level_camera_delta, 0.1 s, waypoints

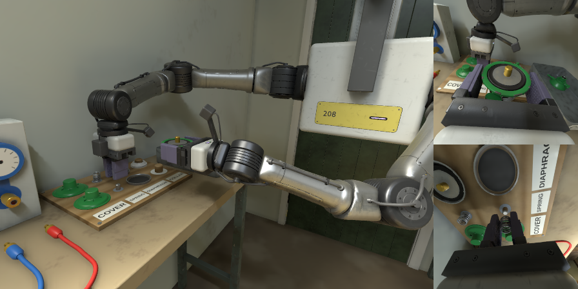R -254 231 525, 0 100 0, 87 0 -50, 20. L -89 154 512, -87 0 49, 49 0 87, 78. Base. Camera 294, 1 27 96, 100 -4 0

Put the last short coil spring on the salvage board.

R500511500501500499494 L501499500500500501490 B500500500
